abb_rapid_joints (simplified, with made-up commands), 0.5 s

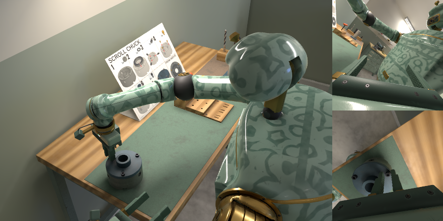R joints 80 13 -75 68 108 -114 -153, 558 -72 86, 0 0 -100, 90 -44 0, 20. L joints 24 48 -41 106 -57 91 -94, 301 109 175, -41 -89 21, -75 46 47, 110. Torso joints 344. Base. Camera 51 568 897, 32 -72 -62, -92 -39 -2
T_ROB_R: MoveAbsJ [79.7,13.0,-75.5,68.4,108.4,-114.3,-153.3], v10, fine, tool0;
T_ROB_R: g_MoveTo 19.7;
T_ROB_L: MoveAbsJ [24.2,47.5,-41.0,106.4,-56.9,91.2,-93.7], v10, fine, tool0;
T_ROB_L: g_MoveTo 110.0;
Set_torso [343.6];
Set_base [0.0,0.0,0.0];

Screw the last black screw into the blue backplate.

T_ROB_R: MoveAbsJ [81.4,13.3,-78.5,68.2,109.9,-112.1,-124.9], v30, fine, tool0;
T_ROB_R: g_MoveTo 2.1;
T_ROB_L: MoveAbsJ [24.2,47.6,-41.0,106.5,-56.9,91.2,-93.7], v10, fine, tool0;
Set_base [0.0,-0.1,0.0];
